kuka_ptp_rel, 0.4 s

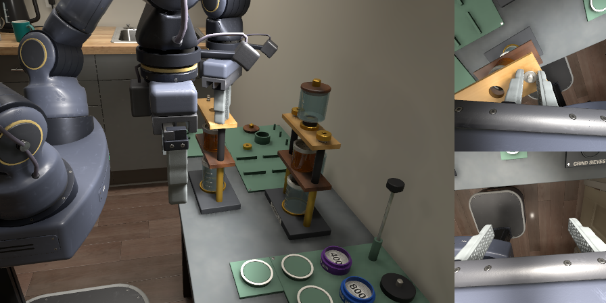R joints -46 -13 -48 118 -31 73 9, 303 -322 272, 0 0 -100, 0 -100 0, 110. L joints -27 43 19 87 -30 69 26, 426 -58 230, 0 0 -100, -52 -86 0, 18. Torso joints 530. Base. Camera 276 -710 503, 22 86 -47, 97 -22 4

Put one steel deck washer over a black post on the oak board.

L: PTP_REL {A1 -0.02, A2 0.06, A3 -0.03, A4 -0.10, A5 0.01, A6 0.15, A7 -0.03}
L: GRIP(34.4)
